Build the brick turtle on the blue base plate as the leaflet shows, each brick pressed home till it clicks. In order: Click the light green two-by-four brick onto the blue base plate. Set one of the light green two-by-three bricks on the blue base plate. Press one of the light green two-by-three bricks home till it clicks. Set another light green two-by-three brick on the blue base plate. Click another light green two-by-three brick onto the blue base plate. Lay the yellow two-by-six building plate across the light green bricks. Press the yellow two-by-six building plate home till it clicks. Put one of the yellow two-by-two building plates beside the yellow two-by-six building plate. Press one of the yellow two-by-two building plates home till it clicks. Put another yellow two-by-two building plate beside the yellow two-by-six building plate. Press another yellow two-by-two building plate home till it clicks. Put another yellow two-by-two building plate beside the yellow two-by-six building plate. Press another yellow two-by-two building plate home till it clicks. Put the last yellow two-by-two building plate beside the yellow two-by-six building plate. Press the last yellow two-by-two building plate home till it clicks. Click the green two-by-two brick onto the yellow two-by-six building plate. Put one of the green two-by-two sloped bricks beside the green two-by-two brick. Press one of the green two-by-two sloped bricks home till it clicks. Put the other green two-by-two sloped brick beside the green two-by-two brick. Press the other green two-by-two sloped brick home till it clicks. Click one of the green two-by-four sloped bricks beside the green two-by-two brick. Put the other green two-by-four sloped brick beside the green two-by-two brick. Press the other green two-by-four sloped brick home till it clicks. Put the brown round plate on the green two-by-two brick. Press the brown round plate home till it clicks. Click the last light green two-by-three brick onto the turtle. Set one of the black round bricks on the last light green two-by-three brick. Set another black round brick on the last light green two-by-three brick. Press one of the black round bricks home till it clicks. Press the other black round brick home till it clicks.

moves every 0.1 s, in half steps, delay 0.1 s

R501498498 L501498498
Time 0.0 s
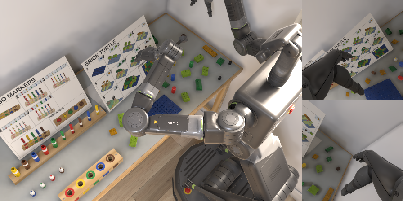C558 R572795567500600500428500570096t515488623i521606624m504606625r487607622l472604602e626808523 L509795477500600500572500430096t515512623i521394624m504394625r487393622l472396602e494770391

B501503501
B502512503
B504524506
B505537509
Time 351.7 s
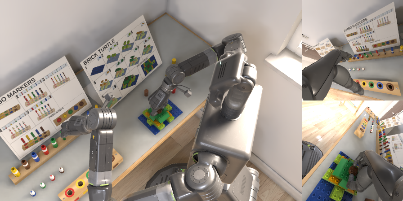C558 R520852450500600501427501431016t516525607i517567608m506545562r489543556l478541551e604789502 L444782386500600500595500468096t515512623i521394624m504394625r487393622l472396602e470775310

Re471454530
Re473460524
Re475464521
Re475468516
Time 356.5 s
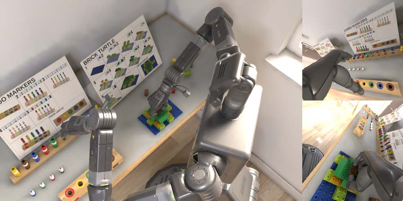C558 R520854450504600497424501435018t516524606i517568607m506545562r489543556l478541551e582763514 L444782386500600500595500468096t515512623i521394624m504394625r487393622l472396602e470775310

R501478498t499496500i499504500
R501474498t500498500m500499503r500499502l500499501
R500482500m500499507r500500504l500499504
Rm500498507r500498506l500499503
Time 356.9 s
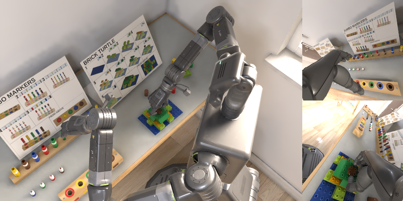C558 R520850451504600497424501435024t515520606i517573607m506544564r490542557l478541552e584761515 L444782386500600500595500468096t515512623i521394624m504394625r487393622l472396602e470775310

R499498497t501501500i500501501m500499507r500499503l501499505
Rm500500505r500500502l501499504
Rm500501504r500500502l501499504
Rt501505500i501494500r500499504
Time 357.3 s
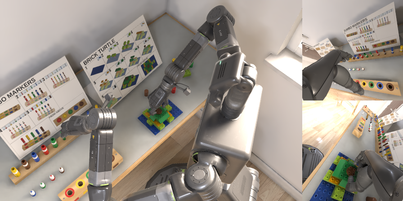C558 R520850450504600497424501435023t516520606i517574608m506543572r490542562l479539557e584762515 L444782386500600500595500468096t515512623i521394624m504394625r487393622l472396602e470775310

R499500502t501511500i501489500l500500502
R498502504t501512500i501488500
Rr500500501
R500502500i501495500
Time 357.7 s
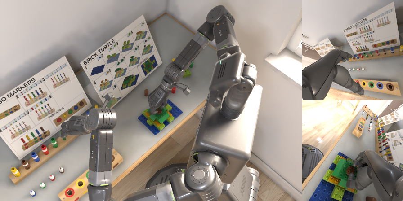C558 R520850451504600497424501435007t517531607i518563608m506544574r490540565l478539560e584762515 L444782386500600500595500468096t515512623i521394624m504394625r487393622l472396602e470775310

R501502498t500503500i500496500
R501502498t500496500i500498499
R499502497t500498499i501495498m500500499r500500499l501500498
Rt500501500i500499500m500500501r500500501l501500500
